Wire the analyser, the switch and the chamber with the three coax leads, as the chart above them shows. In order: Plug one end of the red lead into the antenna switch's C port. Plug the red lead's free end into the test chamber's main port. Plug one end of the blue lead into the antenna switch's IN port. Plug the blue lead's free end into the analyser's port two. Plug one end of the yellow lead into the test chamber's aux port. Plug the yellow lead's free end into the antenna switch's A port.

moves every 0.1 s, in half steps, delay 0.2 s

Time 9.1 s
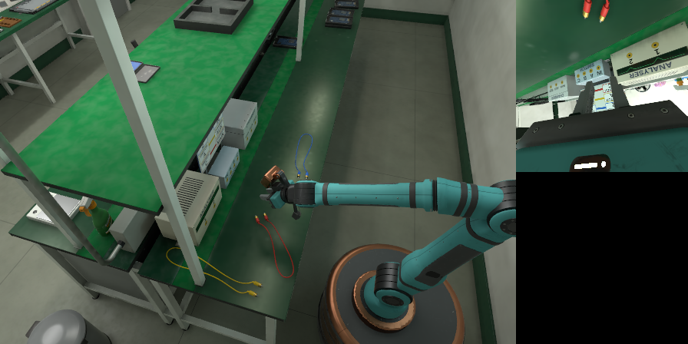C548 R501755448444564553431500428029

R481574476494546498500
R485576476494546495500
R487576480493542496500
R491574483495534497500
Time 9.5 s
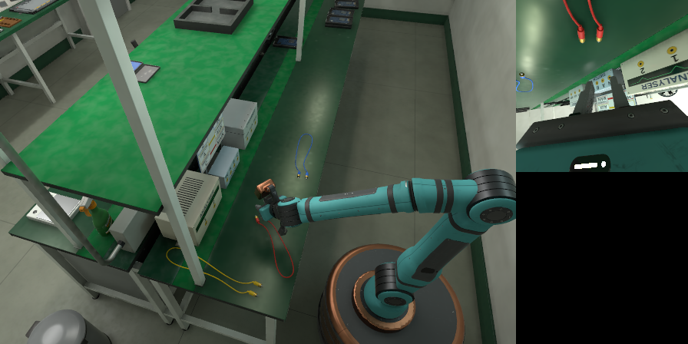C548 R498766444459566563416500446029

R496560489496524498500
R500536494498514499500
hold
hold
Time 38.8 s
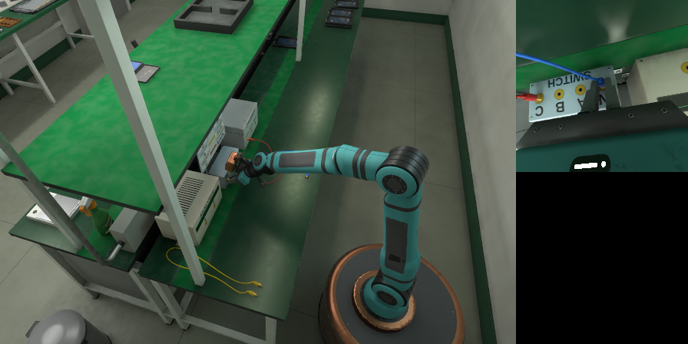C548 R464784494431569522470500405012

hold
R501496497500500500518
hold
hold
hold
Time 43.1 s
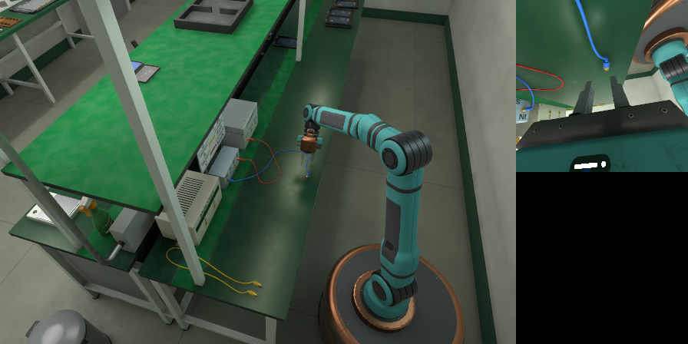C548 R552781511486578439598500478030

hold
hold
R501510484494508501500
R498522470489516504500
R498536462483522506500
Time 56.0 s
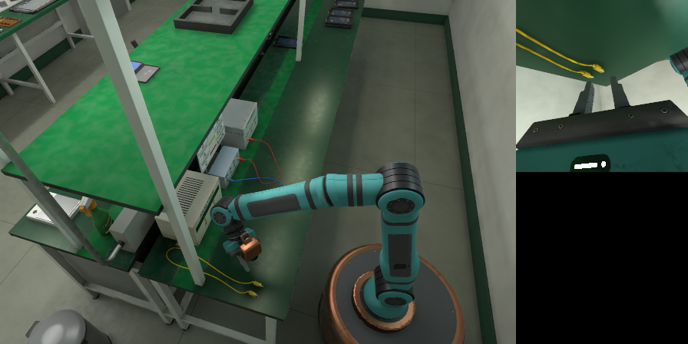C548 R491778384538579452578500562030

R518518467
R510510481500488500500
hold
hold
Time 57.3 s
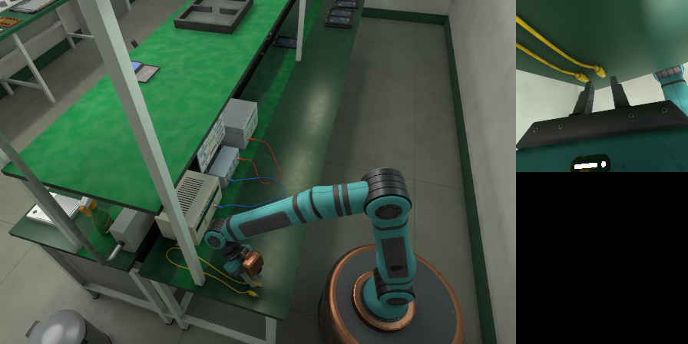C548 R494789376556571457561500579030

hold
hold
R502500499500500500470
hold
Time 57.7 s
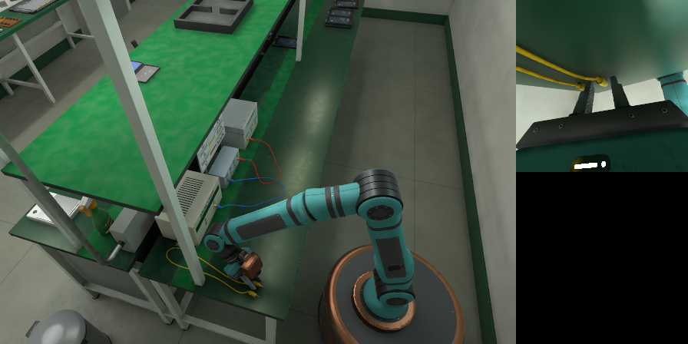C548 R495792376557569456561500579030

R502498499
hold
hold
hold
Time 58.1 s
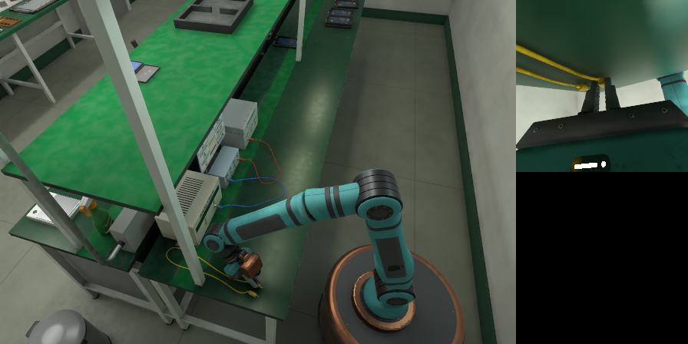C548 R494792376557569456561500579011

R511480514500504500500
R519462531500508500500
R529446561500516500500
R534444585500524500500
R536452600500534500500
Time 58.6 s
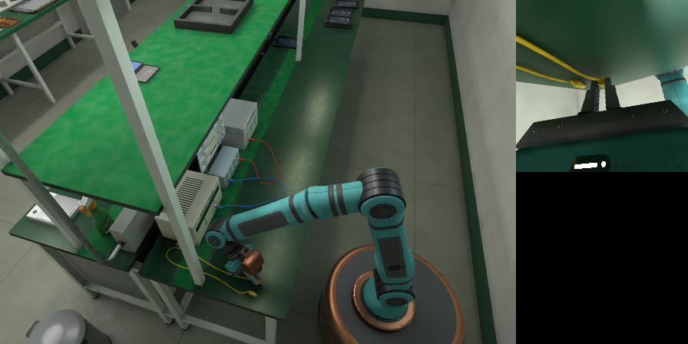C548 R496789379556569454563500578011

R533458605500542500500
R530468603501548501500
R528474602502550501500
R526478602501550498500
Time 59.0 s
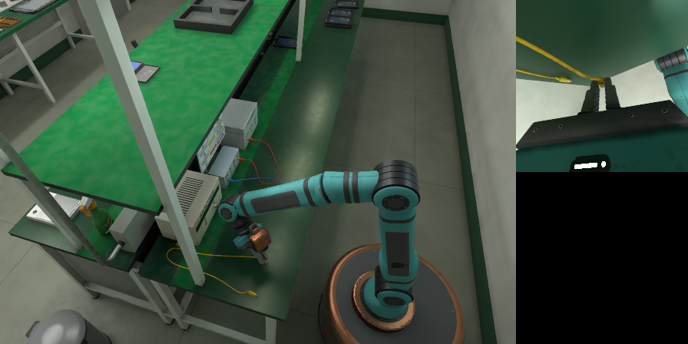C548 R502781395545569444578500563011

R525480602501550498500
R524484604501548498500
R523486605502548501500
R521486606502548501500
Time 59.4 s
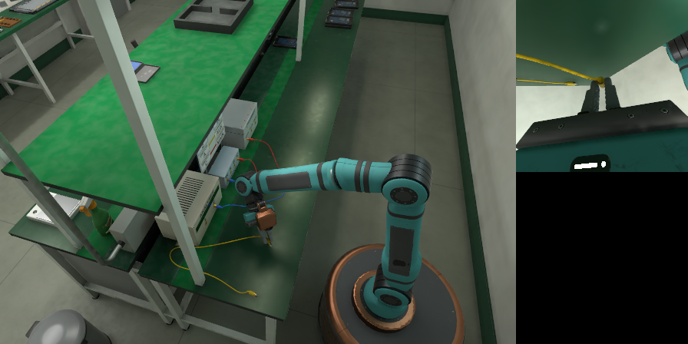C548 R506777413527569433593500538011

R520488606502550501500
R518490608502550500500
R518490609500550500500
R518490609500550500500
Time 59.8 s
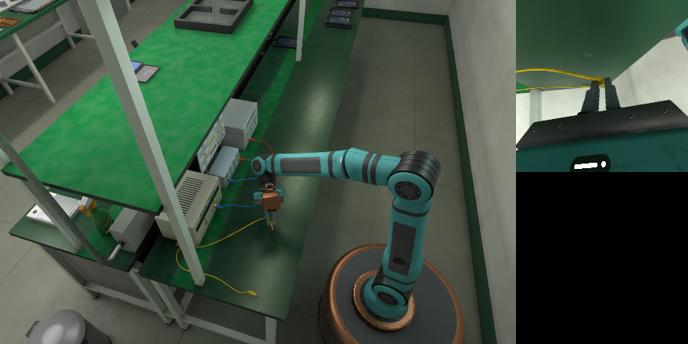C548 R509775431507569428600500509011

R518492610502550500500
R516492611502550500500
R514494611502550500500
R513496614500550500500
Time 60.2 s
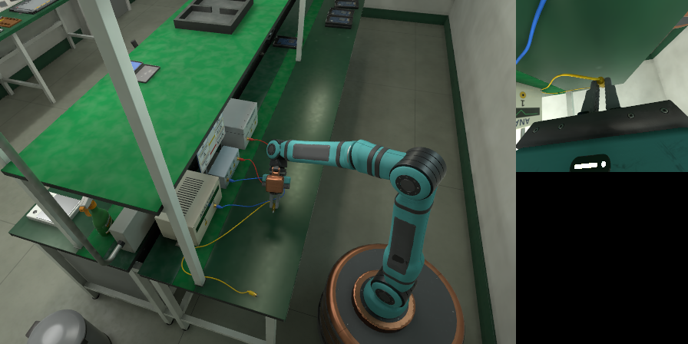C548 R512774450486569429598500480011

R513496613500550500500
R512498616503550501500
R512498615503550501500
R511498617503550501500
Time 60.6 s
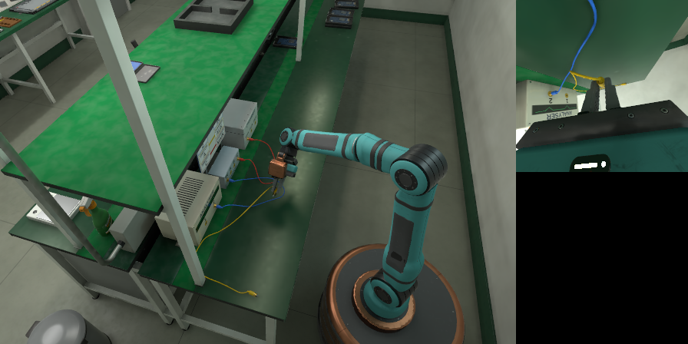C548 R514774472464569437586499449011

R509498618500550500500
R507500617500550500500
R506500618503550500500
R505502619503550500500
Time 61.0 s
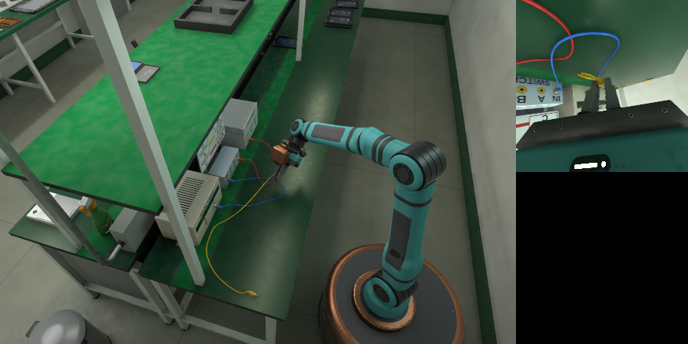C548 R515774490449569449571499429011

R505502619503550500500
R502504620502550501500
R501502621502550501500
R498504622502550501500
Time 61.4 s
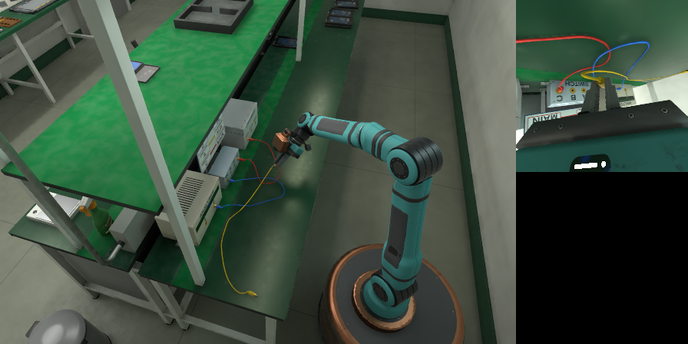C548 R516775512436569468544499410011

R497506620502550501500
R493506620502552501500
R489508621502552500500
R484510621502552500500
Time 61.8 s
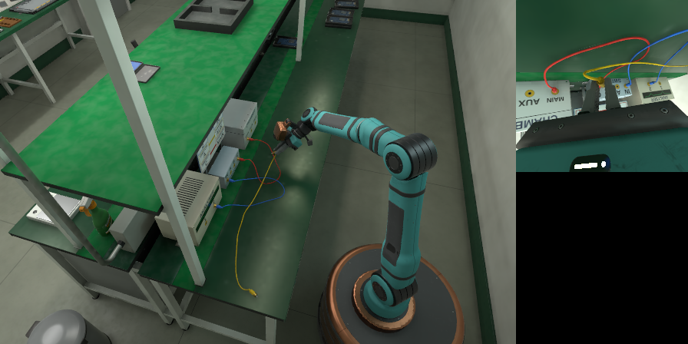C548 R516776531429569485520499402011

R477512622502550500500
R469516622502548500500
R457516621502544500500
R442520611502534500500
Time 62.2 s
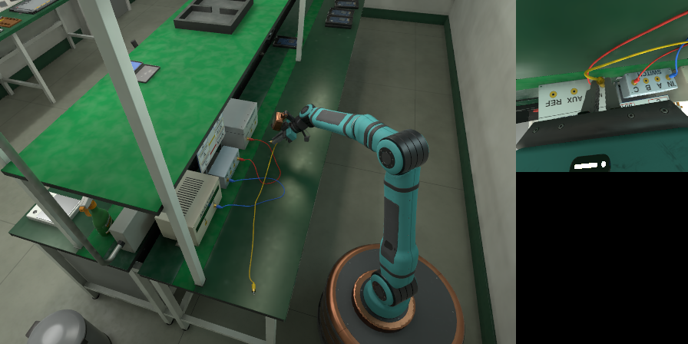C548 R514778552428569507490499400011

R431522595502524500500
R431520569502514500500
R438516545
R458508521
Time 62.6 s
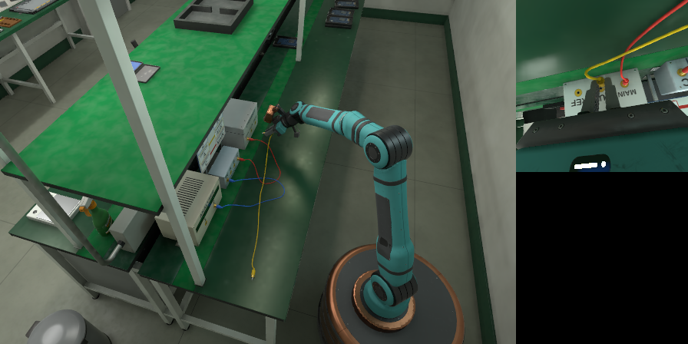C548 R503783572432570521471500404011

hold
R494498500
hold
hold
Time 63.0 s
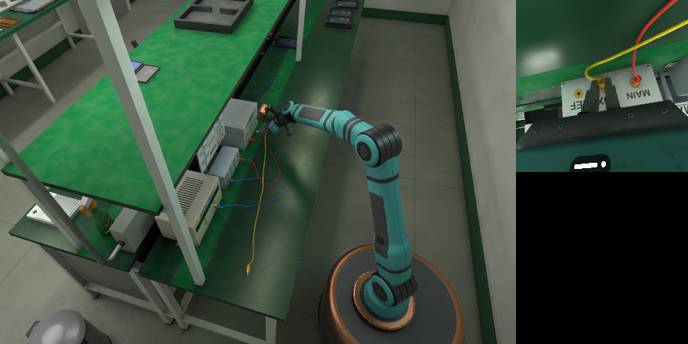C548 R498784575432570522470500405011

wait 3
R501496497
hold
hold
R494494500501502502500
R484492503501504502500
R478492505
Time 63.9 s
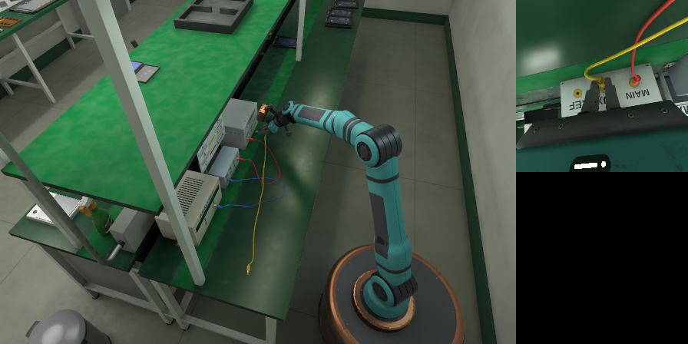C548 R497784574432570522470500405011

R479494507
R481496506
R483496506
R483498506
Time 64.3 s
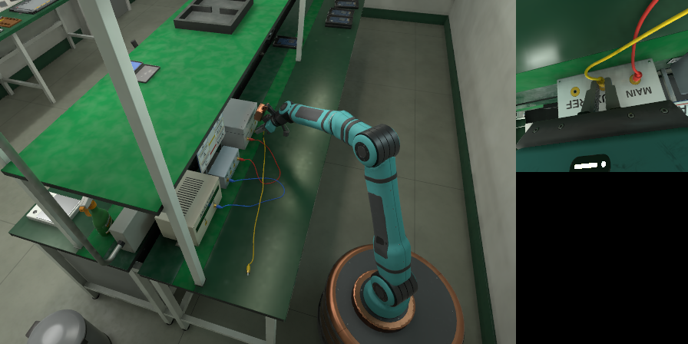C548 R493783576432569523468500405011

R483498506501500502500
R481500506501500504500
R477500508
hold
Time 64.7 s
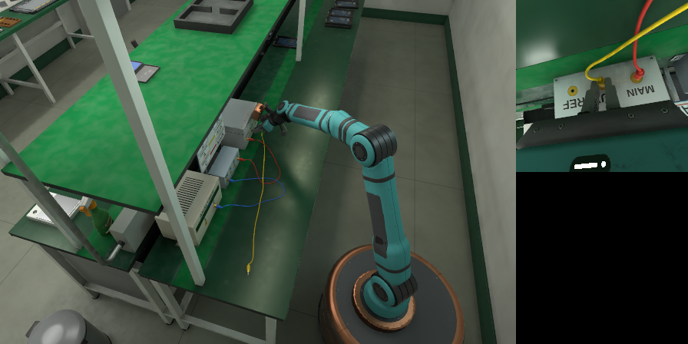C548 R491783576432569523468500405012

hold
R496498501
R506496498502502499500
hold
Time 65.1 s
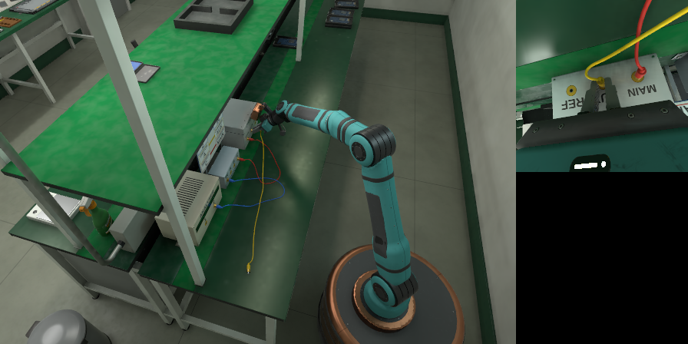C548 R490784577431569523468500405012

R505496496
hold
hold
R503496497498500501518
R501496497
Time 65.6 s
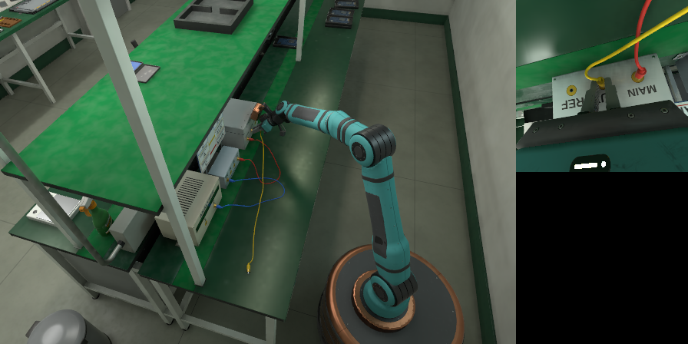C548 R490784577431569524468500405012

hold
hold
hold
hold
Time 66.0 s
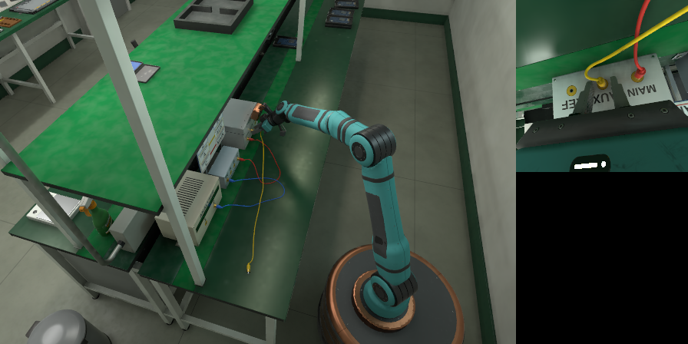C548 R490784577431569523467499405030

hold
R515478495
R529458486502498499500
R546438463502494499500
R555434437500490500500
R553444406500486500500
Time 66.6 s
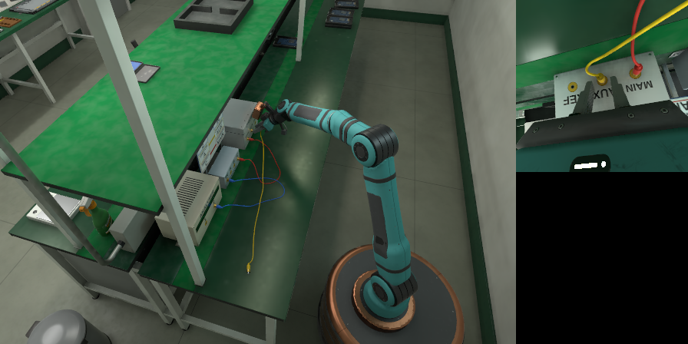C548 R492780576431569523468500405030

R546458385500480500500
R539470370499476498500
R535476367499474498500
R533478364498474498500
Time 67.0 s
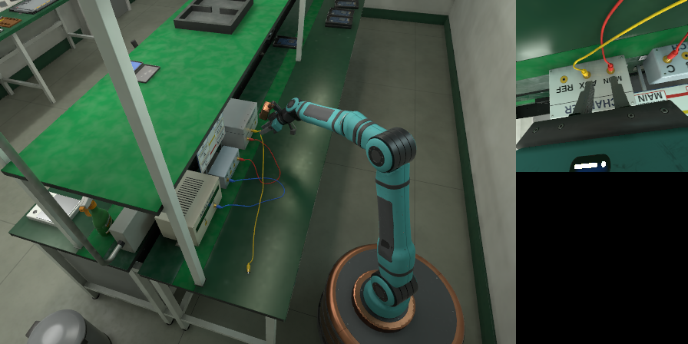C548 R502771557429569516478501402030

R534478364498474500500
R534478362498474500500
R535480363500474500500
R534480363500474500500
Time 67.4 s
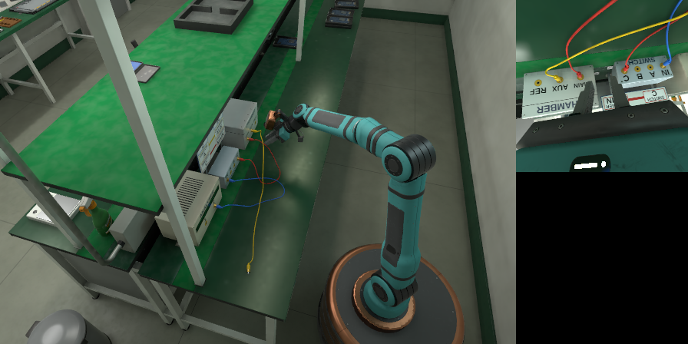C548 R507767535428569505493500400030

R533482363500474500500
R532480362498474500500
R533480361498474500500
R534480362498474500500
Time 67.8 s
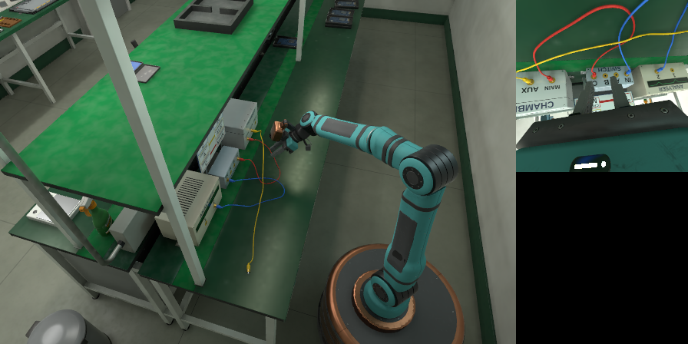C548 R512765515428569497506501400030

R535482363498474498500
R534482364500472498500
R534482362500472500500
R533480362500472500500
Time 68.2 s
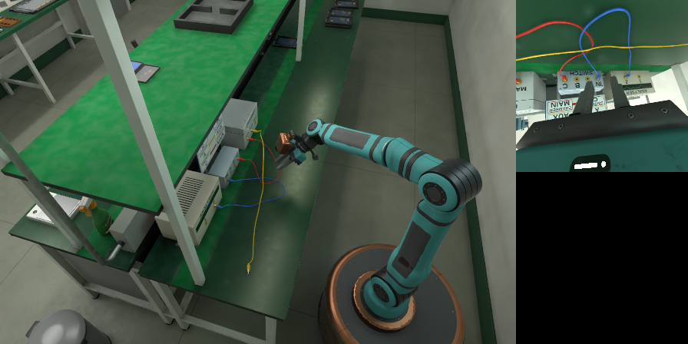C548 R517762492429569486520500402030

R535480362498474499500
R534482364498474499500
R535482364498474499500
R534482363498474499500
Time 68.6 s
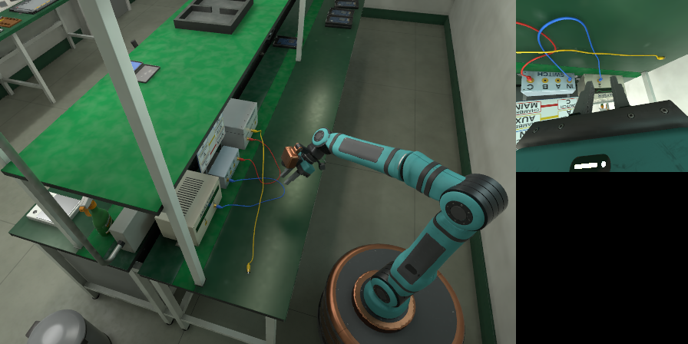C548 R524759466433569474537500407030

R535480365500476500500
R533480372500480500500
R530484387500486500500
R520488424
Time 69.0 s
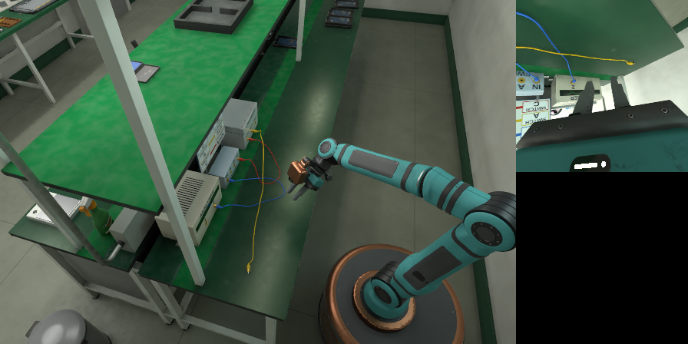C548 R528756446437569466548501412030

R511494462
hold
hold
hold
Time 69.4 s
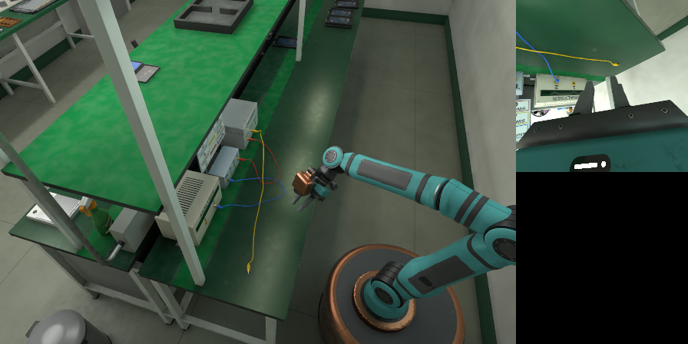C548 R531755434438570463552501414030

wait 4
R502498501
hold
hold
R485504486500492500500
R465510472500486500500
R444516454500472500500
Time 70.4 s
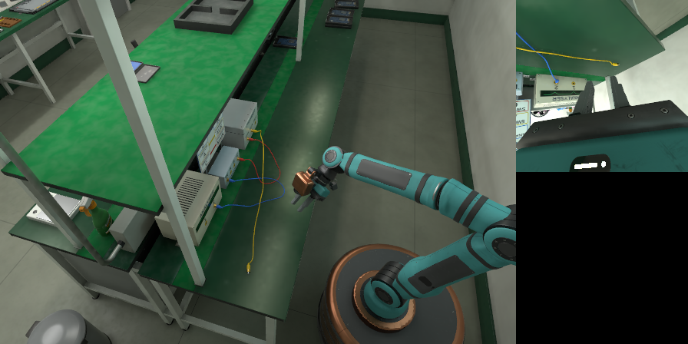C548 R531755434438570463552500414030

R432520444500462500500
R426522435499454502500
R423524436499450502500
R425526434499450501500
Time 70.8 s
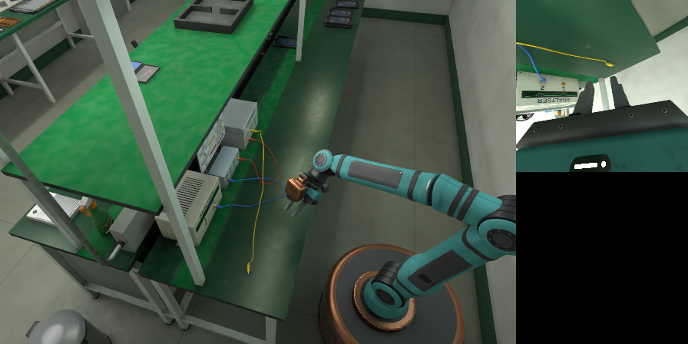C548 R523758428444570455562500422030

R426528435499448501500
R427530435498450501500
R427530436498450501500
R429534438500450500500
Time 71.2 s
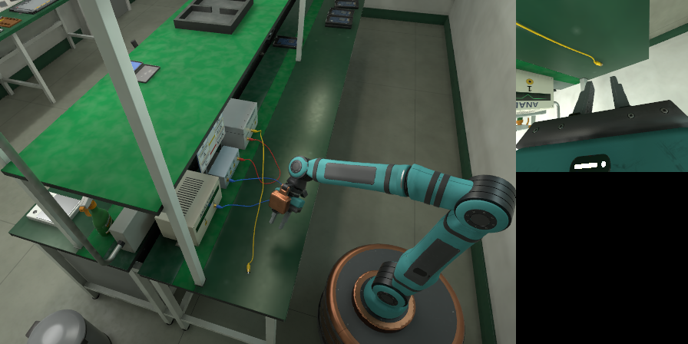C548 R510762417459570441582500443030

R430536439500448500500
R431542442498448501500
R434548445498452501500
R446556455498460500500
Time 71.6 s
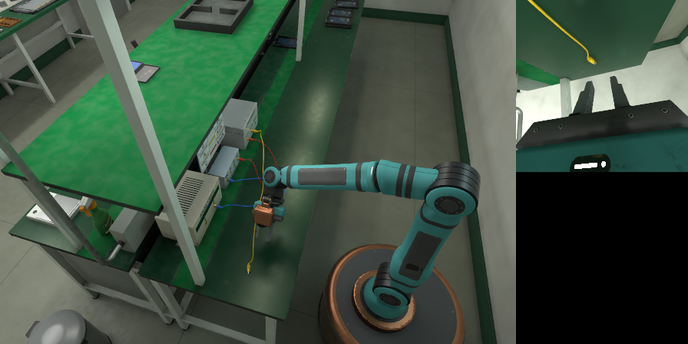C548 R498768406478570432595500470030

R462556466500470500500
R478540480500482500500
hold
hold
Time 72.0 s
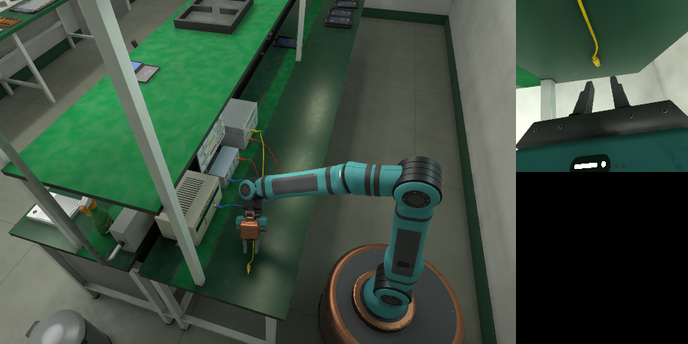C548 R487779398497570428600500496030

R502498498
hold
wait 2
R502512484
R499528470500498500500
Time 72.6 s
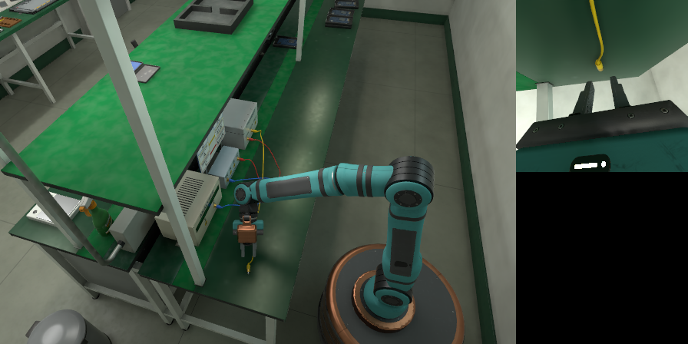C548 R486780397499570428600500498030

R499546462
R497554466
R500548476
R502538486
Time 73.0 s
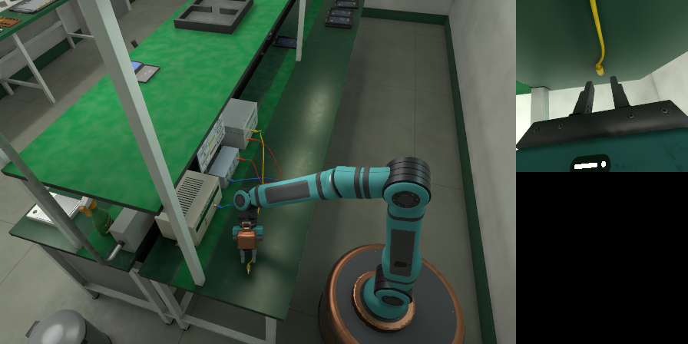C548 R486786393499569428600500499030

R502520494
hold
hold
R502498498500500500470
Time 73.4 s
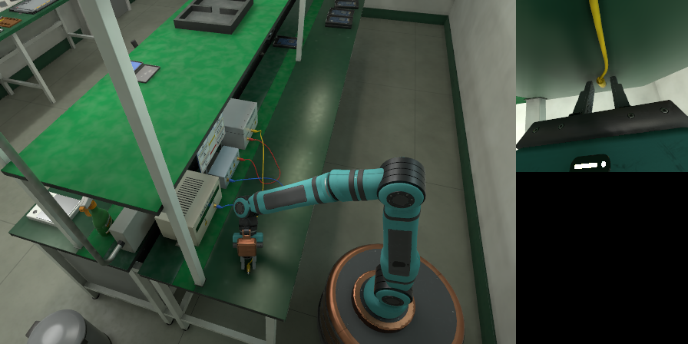C548 R486792391499569428600500499030

hold
hold
hold
hold
